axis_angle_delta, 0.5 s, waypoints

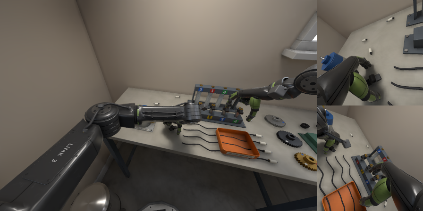R 402 -389 1025, -1 0 -100, 96 26 -1, 79, tips 15 0 125, 23 94 126, 6 94 125, -10 40 66, -21 39 60. L 471 -129 871, 0 0 -100, -91 -42 0, 81, tips 15 1 124, 24 -94 125, 6 -96 125, -10 -41 65, -22 -40 58. Base. Head -6 40. Camera 106 -13 1340, 76 -8 -65, -10 -99 0

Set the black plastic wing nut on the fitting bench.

right position: 0.0 -0.1 0.0; rotation: 0.69 -0.25 -0.67 0.3; gripper: 7.9; thumb: 0.0 0.0 0.0; index: 0.0 0.0 0.0; middle: 0.0 0.0 0.0; ring: 0.0 0.0 -0.1; little: 0.1 0.0 -0.1
left position: 1.3 0.5 3.3; gripper: 8.1; thumb: 0.0 0.0 0.0; index: 0.0 -0.1 0.0; middle: 0.0 0.1 0.0; ring: 0.0 0.1 0.0; little: 0.1 0.0 0.2
